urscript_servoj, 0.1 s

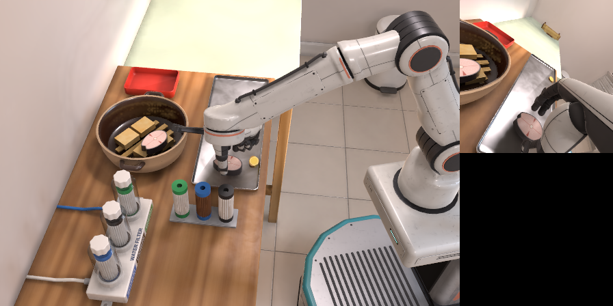R joints 3 23 97 -63 93 98, 575 -160 50, 1 -1 -100, -42 -91 0, 67, tips 21 22 177, 34 111 178, 9 111 178, -14 57 93, -30 55 85. Torso joints 443. Base. Camera 748 704 1048, -14 -65 -74, -98 19 1
servoj([0.0515, 0.4031, 1.6926, -1.0975, 1.6226, 1.7042])
rq_move(129)
set_thumb([0.021, 0.022, 0.177])
set_index([0.034, 0.111, 0.178])
set_middle([0.009, 0.111, 0.178])
set_ring([-0.014, 0.057, 0.093])
set_little([-0.030, 0.055, 0.085])
set_torso([0.443])
set_base([0.000, 0.000, 0.0000])

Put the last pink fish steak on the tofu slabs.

servoj([0.0576, 0.4153, 1.6846, -1.0871, 1.6307, 1.7026])
set_little([-0.029, 0.055, 0.084])
